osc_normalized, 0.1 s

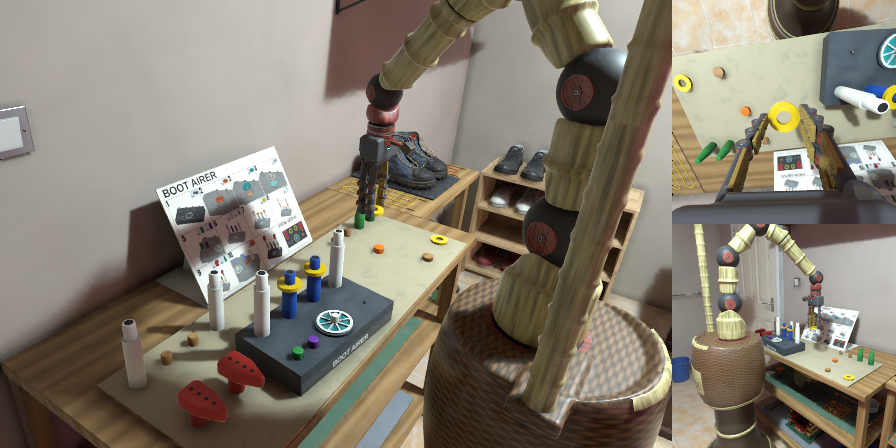R 497 -174 221, 0 0 -100, 3 100 0, 50. Camera -85 816 741, 51 -73 -45, -80 -60 6

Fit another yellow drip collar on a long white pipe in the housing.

[-0.005, 0.140, 0.050, 0.000, 0.000, 0.000, 0.39]
